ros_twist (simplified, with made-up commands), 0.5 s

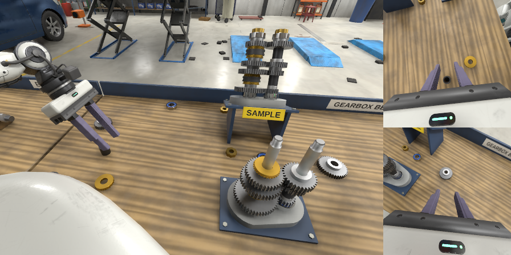R 593 -175 146, 33 45 -83, 81 -58 0, 47. L 279 494 76, 22 -41 -89, -88 -48 0, 45. Base. Head 40 40. Camera 135 55 455, 58 49 -64, 65 -76 0

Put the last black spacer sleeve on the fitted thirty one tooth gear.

right_twist: {linear: {x: 0.000, y: 0.000, z: 0.000}, angular: {x: 0.00, y: 0.00, z: 0.00}}
right_gripper: {position: 0.047}
left_twist: {linear: {x: -0.019, y: 0.068, z: -0.046}, angular: {x: -0.01, y: 0.01, z: -0.01}}
left_gripper: {position: 0.045}
cmd_vel: {linear: {x: 0.000, y: 0.000}, angular: {z: 0.000}}
head: {pan: 0.00, tilt: 0.00}
